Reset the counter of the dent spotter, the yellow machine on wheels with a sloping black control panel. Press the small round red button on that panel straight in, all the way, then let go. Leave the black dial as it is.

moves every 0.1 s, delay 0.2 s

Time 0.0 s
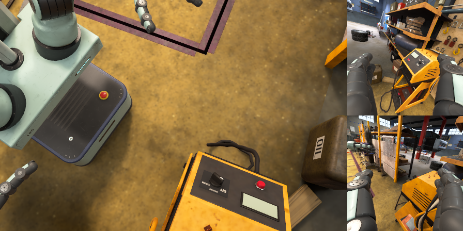C576 R429673242589507544545492411152t500408677i515590678m485590678e320629276 L501679365567507426431468435152t500592677i515409678m485409678e392654476

hold
L503502496502500500500
L509505491505500500500
L516509483508500501500
L522513476511500501500
L527515470513500501500
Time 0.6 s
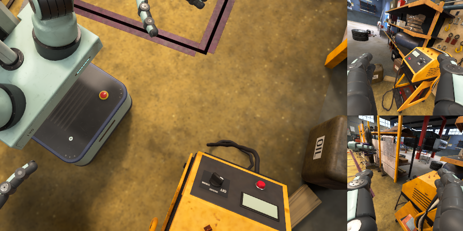C576 R429673242589507544545492411152t500408677i515590678m485590678e320629276 L503680363567509426431471434152t500592677i515409678m485409678e394651473

L530516467515500501500
L533516466515500501500
L535517465515500502500
L536517464514500501500
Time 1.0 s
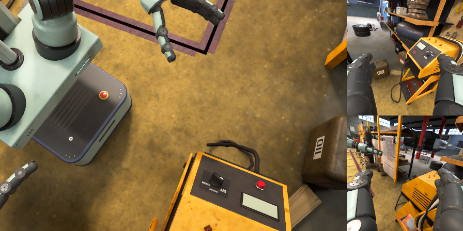C576 R429673242590507544544492411152t500408677i515590678m485590678e320629276 L514686351566524429431482430152t500592677i515409678m485409678e406638456

L537517464514500501500
L537517464513500501500
L538516464513501501500
L539516465512501501500
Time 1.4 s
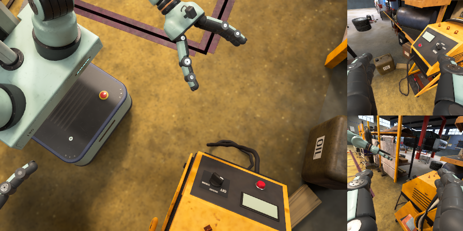C576 R429673242590507544544492411152t500408677i515590678m485590678e320629277 L531695334565542437431497428152t500592677i515409678m485409678e422630434

L539517466511501501500
L539518466510501501500
L538517465510502500500
L538518465509502500500e538520461
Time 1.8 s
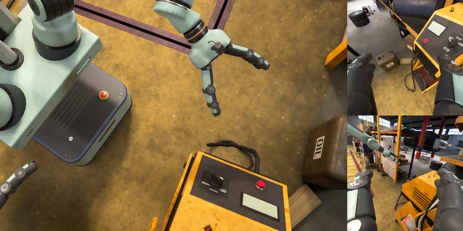C576 R429673242590507544544492411152t500408677i515590678m485590678e320629277 L546703319563554444429508430152t500592677i515409678m485409678e438630413

L538519466508501500500e538524463
L538521467507501501500e537528463
L537522466507502501500
L534522468506502500500
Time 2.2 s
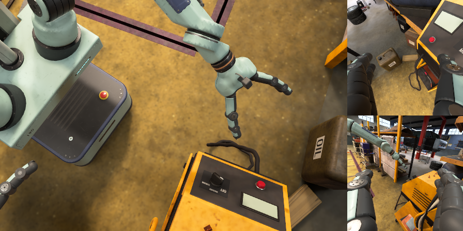C576 R429673242590507544544492411152t500408677i515590678m485590678e320629277 L562712304560562450427516433152t500592677i515409678m485409678e455639397

L530520473504502500500
L524516478503502500500
L518513484
L511509490501501499500
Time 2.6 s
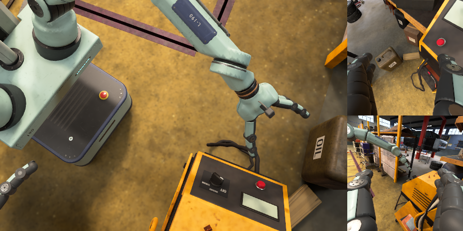C576 R429673242590507544544492411152t500408677i515590678m485590678e320629277 L576722291557567453425520437152t500592677i515409678m485409678e469653382

hold
hold
hold
hold
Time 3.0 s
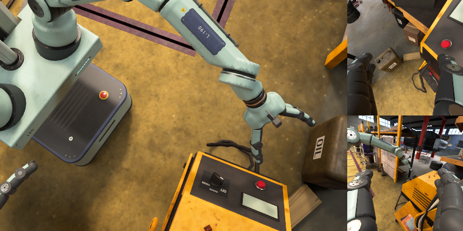C576 R429673242589507544545492411152t500408677i515590678m485590678e320629276 L580725288557568453424521439152t500592677i515409678m485409678e474660377

hold
L504501493
L508503485500499500500
L511506479
L511505478
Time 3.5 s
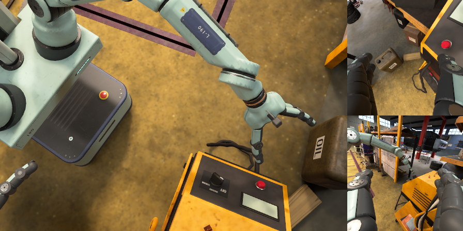C576 R429673242589507544545492411152t500408677i515590678m485590678e321629276 L580725287557567453424521438152t500592677i515409678m485409678e474661376

L508506480
L504508483
L500509487
L497508490
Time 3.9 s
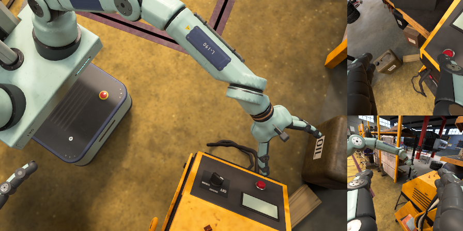C576 R429673242590507544545492411152t500408677i515590678m485590678e320629276 L585727278557568454424521438152t500592677i515409678m485409678e477669367

L496507492
L497507493
L498507494
L498507494
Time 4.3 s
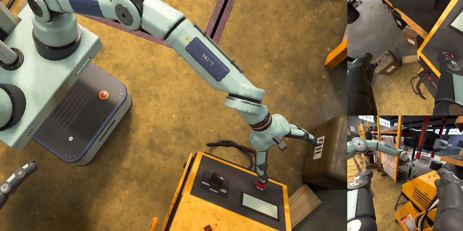C576 R429673242589507544545492411152t500408677i515590678m485590678e320629276 L584730274557568454425521438152t500592677i515409678m485409678e477672363

L498507493
L498509493
L498509493t500503499
L499509493
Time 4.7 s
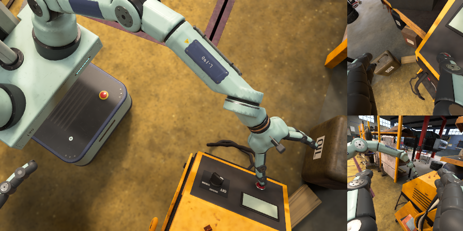C576 R429673242589507544545492411152t500408677i515590678m485590678e321629276 L583732272557568453424521438152t500590677i515409678m485409678e477673363

L499508493t500505498
Lt500506497
L499507494t500507497
L502501501t500509496
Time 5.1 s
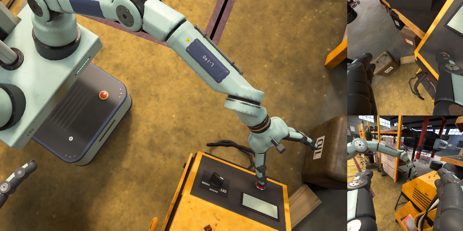C576 R429673242589507544545492411152t500408677i515590678m485590678e321629276 L583732272556568452423520439152t500588678i515409678m485409678e478674363

L504493511
L504481525t500509496
L500472537
L492473544t500499500
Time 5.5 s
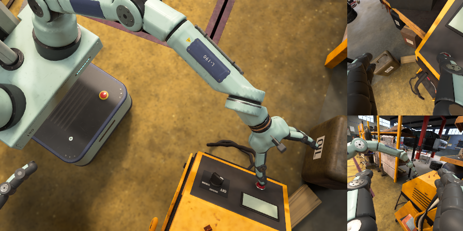C576 R429673242590507544544492411152t500408677i515590678m485590678e320630277 L584731273556568453424520439152t500592677i515409678m485409678e478672364

L484479544t500496502
L482486536
L484491525t500497502e489480526
L490497511
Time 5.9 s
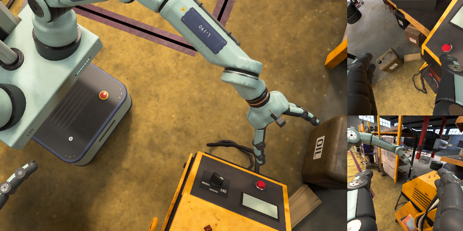C576 R430673242589507544545492411152t500408677i515590678m485590678e321630276 L580721290558567453425522438152t500595675i515409678m485409678e473658378

hold
hold
hold
hold
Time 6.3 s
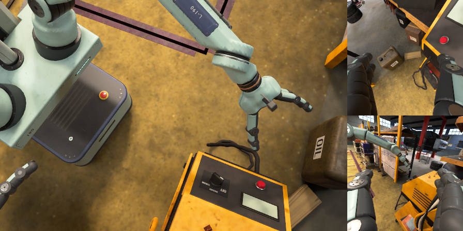C576 R429673242589507544545492411152t500408677i515590678m485590678e321630276 L576718297558567454425521438152t500592677i515409678m485409678e469652385

hold
L500500499
L500500498
hold
hold
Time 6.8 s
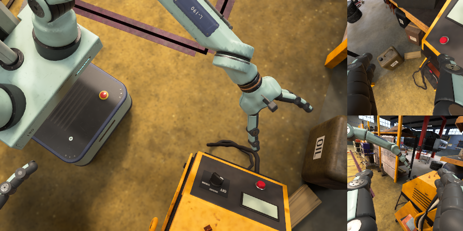C576 R429673242589507544545492411152t500408677i515590678m485590678e320630276 L576718296557568454425521438152t500592677i515409678m485409678e469653385

hold
hold
hold
hold
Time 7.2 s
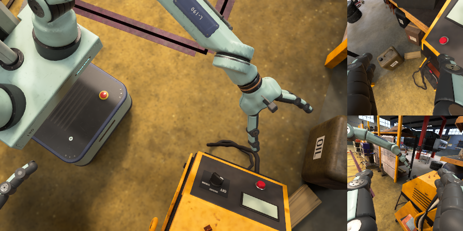C576 R429673242589507544545492411152t500408677i515590678m485590678e320630276 L576718296557568454425521438152t500592677i515409678m485409678e469653384

hold
hold
hold
hold
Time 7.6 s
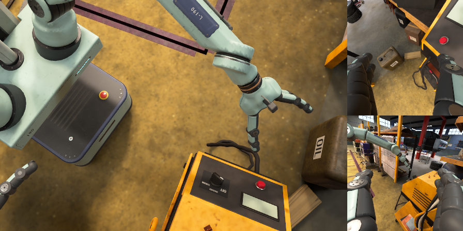C576 R429673242589507544545492411152t500408677i515590678m485590678e320630276 L576718296557568454425521438152t500592677i515409678m485409678e470653384

done
